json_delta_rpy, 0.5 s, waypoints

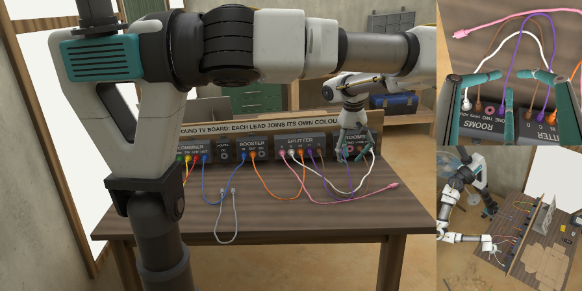R 552 -450 93, 23 -1 -97, 20 98 4, 33, tips 0 -22 200, 20 11 199, -20 11 199. Base. Camera -497 -338 616, 87 29 -40, 27 -96 -11

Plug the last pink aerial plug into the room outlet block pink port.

{"arm": {"position": {"x": -26.7, "y": -116.7, "z": -9.3}, "rotation": {"roll": 3.9, "pitch": -1.2, "yaw": -24.5}, "thumb": {"thumb_x": 0.0, "thumb_y": -0.3, "thumb_z": 0.1}, "index": {"index_x": 0.0, "index_y": -0.2, "index_z": -0.1}, "middle": {"middle_x": -0.1, "middle_y": 0.0, "middle_z": -0.1}}, "base": {"forward": 0.2, "left": 0.0, "turn_left": 0.0}}
